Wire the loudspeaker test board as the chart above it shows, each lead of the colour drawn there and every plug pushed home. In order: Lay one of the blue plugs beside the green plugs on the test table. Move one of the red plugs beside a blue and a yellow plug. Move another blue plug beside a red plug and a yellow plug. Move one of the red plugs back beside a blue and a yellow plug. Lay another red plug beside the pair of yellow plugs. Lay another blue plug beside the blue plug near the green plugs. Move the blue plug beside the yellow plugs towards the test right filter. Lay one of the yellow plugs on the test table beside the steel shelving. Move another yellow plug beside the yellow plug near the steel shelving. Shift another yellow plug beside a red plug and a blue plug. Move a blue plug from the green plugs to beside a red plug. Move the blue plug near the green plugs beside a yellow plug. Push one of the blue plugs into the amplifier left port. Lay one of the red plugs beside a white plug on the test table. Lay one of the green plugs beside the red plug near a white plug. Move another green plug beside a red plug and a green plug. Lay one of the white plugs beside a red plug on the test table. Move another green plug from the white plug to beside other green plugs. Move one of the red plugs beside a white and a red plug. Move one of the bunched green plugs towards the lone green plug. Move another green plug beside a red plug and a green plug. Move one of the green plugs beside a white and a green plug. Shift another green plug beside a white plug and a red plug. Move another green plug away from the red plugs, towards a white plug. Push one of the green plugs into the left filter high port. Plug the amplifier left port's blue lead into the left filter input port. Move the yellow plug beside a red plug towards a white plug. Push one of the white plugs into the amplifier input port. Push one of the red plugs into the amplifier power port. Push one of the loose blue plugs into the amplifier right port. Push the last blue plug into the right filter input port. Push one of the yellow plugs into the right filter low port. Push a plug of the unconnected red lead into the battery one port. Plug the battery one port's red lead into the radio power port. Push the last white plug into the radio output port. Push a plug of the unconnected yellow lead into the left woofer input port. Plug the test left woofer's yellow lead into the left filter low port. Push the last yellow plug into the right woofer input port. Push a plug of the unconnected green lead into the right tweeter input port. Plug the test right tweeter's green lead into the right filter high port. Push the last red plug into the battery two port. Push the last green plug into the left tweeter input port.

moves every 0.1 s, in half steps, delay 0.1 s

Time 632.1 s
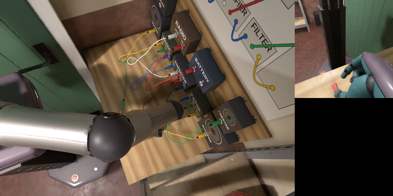C572 R496710269478580444407500537015t515526624i515568625m506544574r490540566l478539560e488602259

R497542485491542502500i500501500e496574442
R495544485493536503500e493574445
R493544484496528501500
R494540489
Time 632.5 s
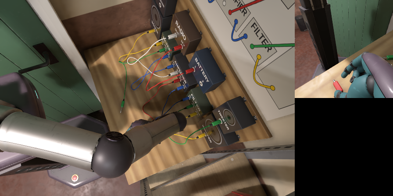C572 R496716267465577447417500555017t515524624i515569625m506544574r490540566l478539560e487613251

R495536493e495544483
R495528497e498534491
R496518497
R498510500500500500500
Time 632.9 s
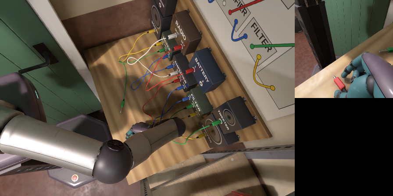C572 R495722265462577448420501560017t515524624i515569625m506544574r490540566l478539560e487620247

hold
hold
Rt500505500i500496500
hold
hold
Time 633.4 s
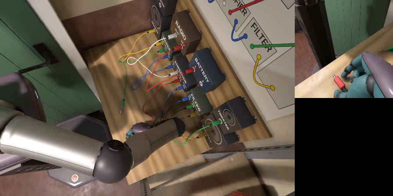C572 R495723266462577448420501560016t516525624i516568625m506544574r490540566l478539560e486622247

Rt499504500i500495500
Rt499504500i500495500
Ri500494500
Rt499504500i500494500
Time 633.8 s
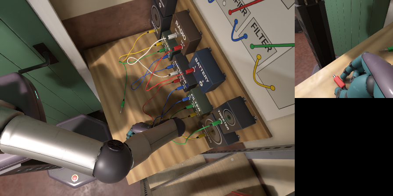C572 R495722266462577448420500560009t516530624i516565626m506544574r490540566l478539560e487622247

Rt499505500i500493500
Rt499505500i500492499
Rt500507498i501490497m500500499r500500499l501501499
Rt501514494i503483493m500500497r500500497l501500497
